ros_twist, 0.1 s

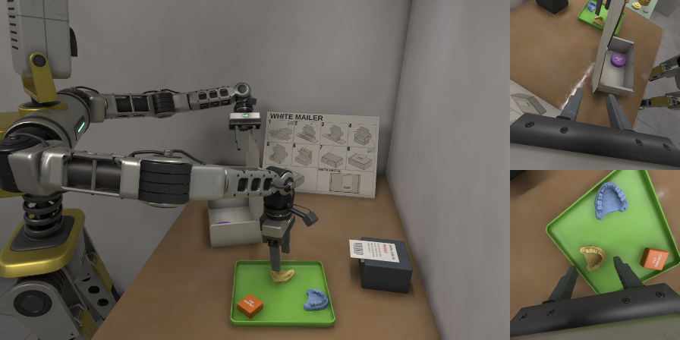R 565 -234 70, 6 -4 -100, -57 -82 0, 66. L 578 232 195, -7 -66 -75, -100 7 3, 43. Base. Camera 336 -946 641, 21 89 -41, 97 -23 -1

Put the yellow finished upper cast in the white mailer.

right_twist: {linear: {x: 0.000, y: -0.001, z: -0.060}, angular: {x: 0.01, y: 0.01, z: 0.17}}
right_gripper: {position: 0.066}
left_twist: {linear: {x: 0.000, y: 0.000, z: 0.000}, angular: {x: 0.00, y: 0.00, z: 0.00}}
left_gripper: {position: 0.043}
cmd_vel: {linear: {x: 0.000, y: 0.000}, angular: {z: 0.00}}
